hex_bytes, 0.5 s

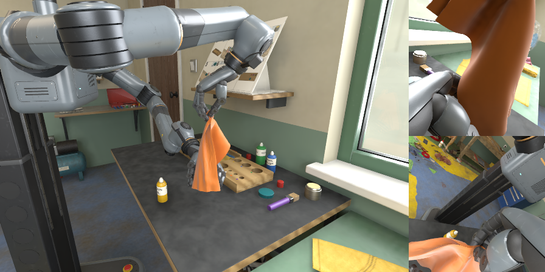R 20 122 596, 2 98 18, -99 0 11, 0, tips 15 53 117, 25 61 124, 6 65 124, -14 59 121. L -6 320 582, -12 60 -80, -99 1 15, 57, tips 17 -10 124, 27 -83 124, 6 -83 125, -16 -84 121. Camera 417, 0 29 96, 100 1 0

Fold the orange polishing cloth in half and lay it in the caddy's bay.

800800800800800800FFF800800800800800800800800800800800800855801872800800800672800800800800800800800800800800800800
